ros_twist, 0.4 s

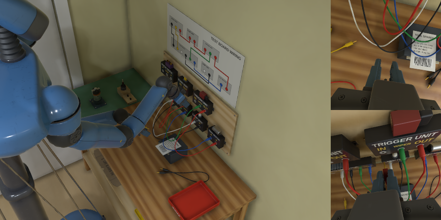R 730 9 280, 58 0 -82, 0 -100 0, 10. L 531 75 124, 58 0 -82, 1 -100 0, 22. Base. Camera -58 -1029 1437, 40 62 -68, 84 -54 0

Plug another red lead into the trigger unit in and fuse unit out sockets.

right_twist: {linear: {x: 0.015, y: 0.001, z: 0.000}, angular: {x: 0.00, y: 0.00, z: 0.00}}
right_gripper: {position: 0.000}
left_twist: {linear: {x: 0.000, y: 0.000, z: 0.000}, angular: {x: 0.00, y: 0.00, z: 0.00}}
left_gripper: {position: 0.022}
cmd_vel: {linear: {x: 0.000, y: 0.000}, angular: {z: 0.000}}
